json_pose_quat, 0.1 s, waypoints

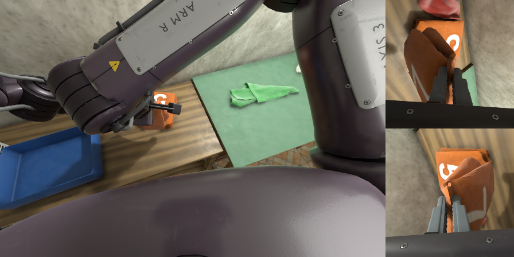R 427 72 270, 62 -6 -79, -77 19 -62, 7. L 458 195 271, 58 -23 -78, 76 -19 62, 7. Base. Head -10 62. Camera 118 -8 644, 46 -8 -88, -17 -99 0
{"right": {"position": [0.427, 0.072, 0.270], "rotation": [0.233, -0.595, 0.734, -0.230], "gripper": 0.007}, "left": {"position": [0.458, 0.195, 0.271], "rotation": [0.283, 0.751, 0.571, 0.170], "gripper": 0.007}, "base": [0.000, 0.000, 0.000], "head": [-0.173, 1.081]}

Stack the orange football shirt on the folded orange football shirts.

{"right": {"position": [0.427, 0.072, 0.258], "rotation": [0.232, -0.595, 0.735, -0.228], "gripper": 0.008}, "left": {"position": [0.458, 0.194, 0.259], "rotation": [0.278, 0.754, 0.571, 0.168], "gripper": 0.006}, "head": [-0.171, 1.081]}
